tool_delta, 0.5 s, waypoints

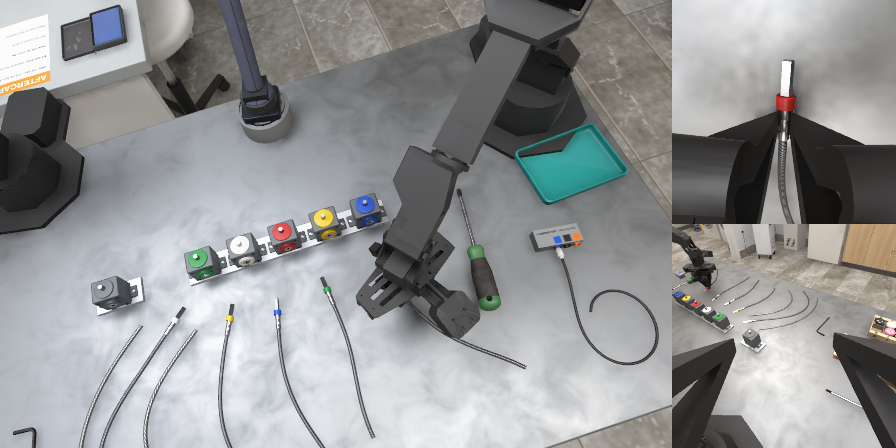R -727 397 280, 72 44 -53, -59 0 -81, 66. L 25 709 202, -3 100 -3, 76 4 65, 7. Camera 721, -10 90 41, 99 11 0

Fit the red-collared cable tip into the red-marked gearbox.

R500500500 L506487432523500510493
